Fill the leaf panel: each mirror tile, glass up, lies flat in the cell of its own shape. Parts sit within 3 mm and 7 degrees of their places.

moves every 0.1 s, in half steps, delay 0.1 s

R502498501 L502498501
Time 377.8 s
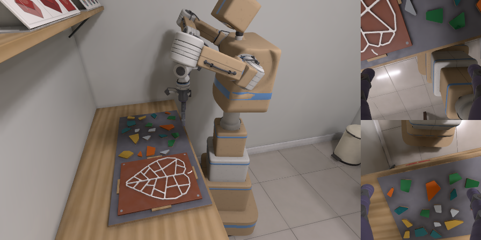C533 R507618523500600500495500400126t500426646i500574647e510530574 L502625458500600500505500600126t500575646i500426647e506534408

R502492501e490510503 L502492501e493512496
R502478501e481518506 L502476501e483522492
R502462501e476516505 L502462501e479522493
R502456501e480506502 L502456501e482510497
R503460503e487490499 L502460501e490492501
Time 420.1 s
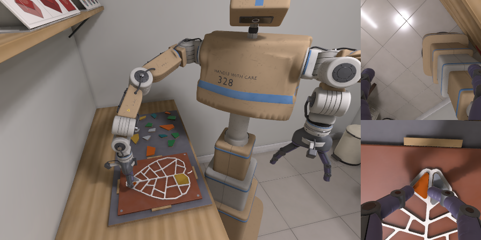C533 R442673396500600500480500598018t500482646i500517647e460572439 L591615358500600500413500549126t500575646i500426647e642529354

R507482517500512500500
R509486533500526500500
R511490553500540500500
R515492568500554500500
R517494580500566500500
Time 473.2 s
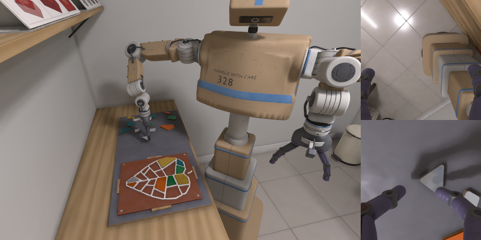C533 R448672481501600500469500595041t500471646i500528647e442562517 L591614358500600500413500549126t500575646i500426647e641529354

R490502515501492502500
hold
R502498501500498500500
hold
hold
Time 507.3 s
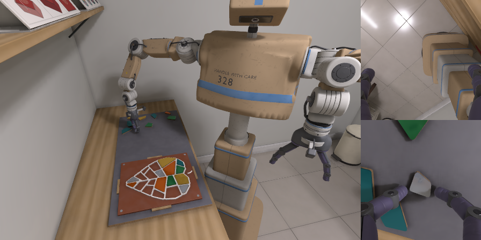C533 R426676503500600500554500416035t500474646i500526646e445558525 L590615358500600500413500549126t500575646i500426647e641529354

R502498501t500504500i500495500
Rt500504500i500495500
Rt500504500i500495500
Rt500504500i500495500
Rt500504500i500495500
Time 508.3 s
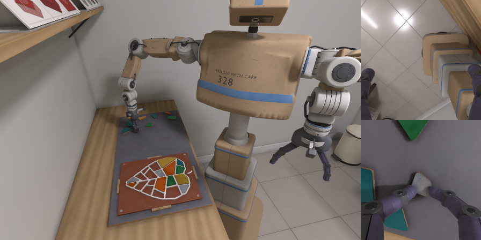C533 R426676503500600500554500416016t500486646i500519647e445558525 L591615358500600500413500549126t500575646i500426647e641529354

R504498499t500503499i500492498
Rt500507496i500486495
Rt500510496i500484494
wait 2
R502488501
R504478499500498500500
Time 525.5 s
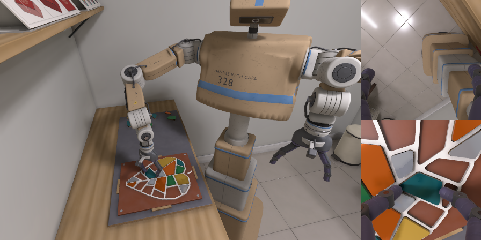C533 R462673411500600500410500543052t500465646i500534647e449573453 L591615358500600500413500549126t500575646i500426647e642529354

R499482517500512500500
R495486535500526500500
R491490557500546500500
R488494574500560500500
R486496587500570500500
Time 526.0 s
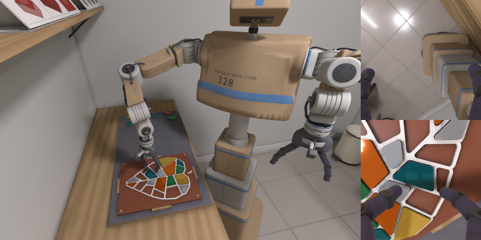C533 R461670417500600500420500559052t500466646i500534647e445572460 L591615358500600500413500549126t500575646i500426647e642529354

R485496594500576500500e475496578
R486496596502578499500
R486498596502578499500
R484500596500578500500
R485498594500578500500
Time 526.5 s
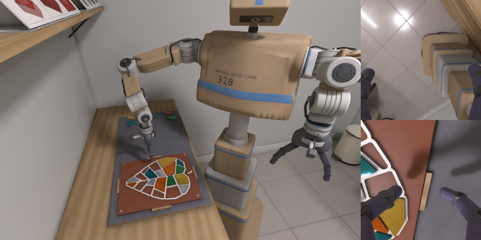C533 R457670441500600500475500597052t500466646i500534647e439571482 L591615358500600500413500549126t500575646i500426647e641529354

R486500596500580500500
R486504596500580500500
R485506594500578500500
R484506596502580499500
R485502594500578500500
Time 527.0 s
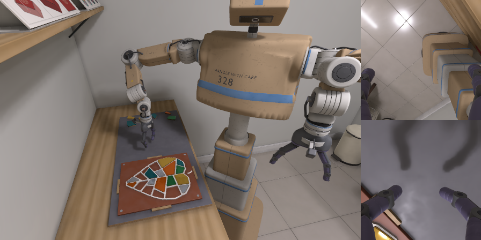C533 R453671463500600500539500592052t500466646i500534647e439567507 L591615358500600500413500549126t500575646i500426647e641529354

R485500594500578500500
R486498596500578500500
R485498592500576500500
R486496596500578500500
R485496594500578500500e529468552 Le498502499
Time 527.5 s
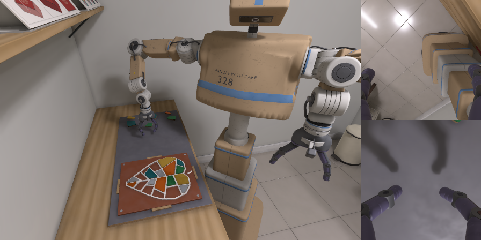C533 R449672491500600500593500537052t500466646i500534647e445558525 L591614358500600500413500549126t500575646i500426647e641529354

R488498589500574500500
R489498578498566501500
R490498567500554500500
R495498547500538500500
R498500528500522500500
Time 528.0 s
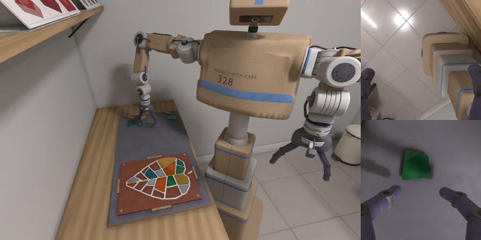C533 R445672512500600500597500475052t500466646i500534647e452551535 L591614358500600500413500549126t500575646i500426647e641529354

R500502515500510500500
hold
R502500501
hold
hold
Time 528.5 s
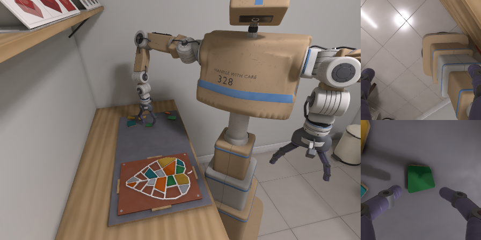C533 R444673516500600500594500465052t500466646i500534647e453551536 L590615358500600500413500549126t500575646i500426647e641529354

hold
hold
R504496499
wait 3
R504508501t500505500i500495500e500512500
R504516501
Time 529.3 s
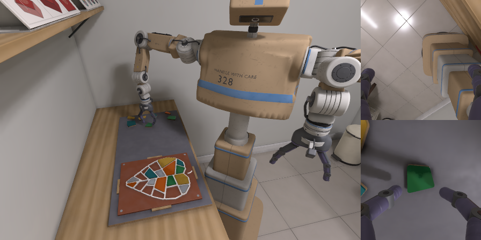C533 R444673516500600500594500465052t500466646i500534647e453551536 L591615358500600500413500549126t500575646i500426647e641529354

R502514499t500505500i500495500
R502508499t500505500i500495500
Rt500505500i500495500
Rt500505500i500495500
Rt500505500i500495500
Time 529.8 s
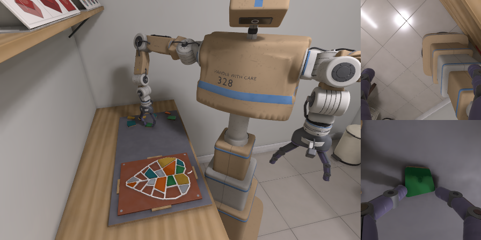C533 R445676516500600500594500465037t500473646i500527647e451553534 L590614358500600500413500549126t500575646i500426647e642529354

Rt500505500i500495500
R502498501t500506500i500495500
Rt500506500i500494500
Rt500505500i500498500
Rt500503499i500496499
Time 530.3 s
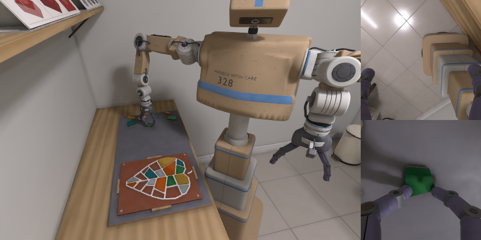C533 R445676516500600500594500465026t500480647i500522647e452553535 L591615358500600500413500549126t500575646i500426647e642529354

Rt500507497i500489496
Rt500511496i500483494
R502498501t500512495i500482493
R502490501
R504480499
R505474480501494502500
R509478458501486502500
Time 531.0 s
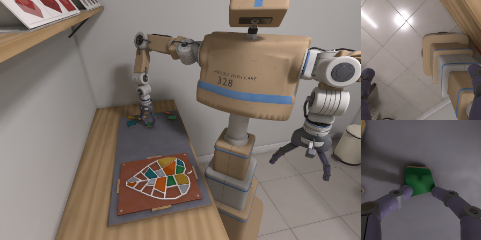C533 R445674516500600500594500465026t500480646i500523647e452552536 L590614358500600500413500549126t500575646i500426647e641529354

R513486428500476500500
R519492405500468500500
R520494388500462500500
R521496377500460500500
R523496377500460500500
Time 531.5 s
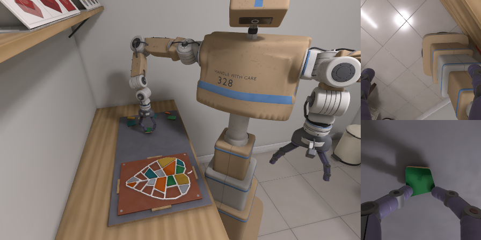C533 R448671492500600500600500491026t500480646i500523647e448557529 L590615358500600500413500549126t500575646i500426647e641529354

R522494375500458500500
R522490375500458500500
R521486379500458500500
R523486377500458500500e484526380
R521488379501460502500
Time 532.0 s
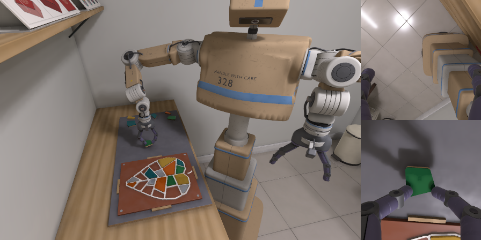C533 R453670459500600500596500530026t500480646i500523647e439569505 L590615358500600500413500549126t500575646i500426647e642529354

R521490377501460502500
R521494379500458500500
R523496379500458500500
R523496377498458501500
R523498377498458501500
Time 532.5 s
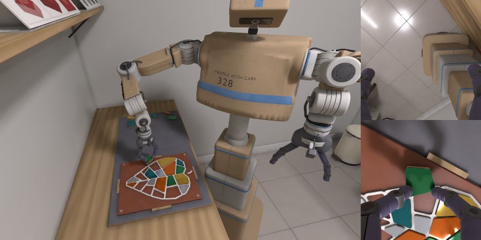C533 R458669426500600501578499563026t500480646i500523647e441573473 L591615358500600500413500549126t500575646i500426647e642529355

R521498379498460501500
R521498386499462502500
R518498397499466502500
R514500419498472501500
R511502443498480501500
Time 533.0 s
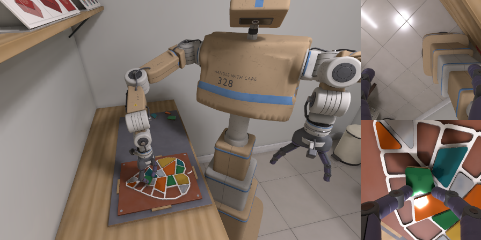C533 R463669396500600501552499586026t500480646i500523647e455574444 L591615358500600500413500549126t500575646i500426647e642529355

R505506467498488501500
R502508485499494502500
R499506498
R501500502
hold
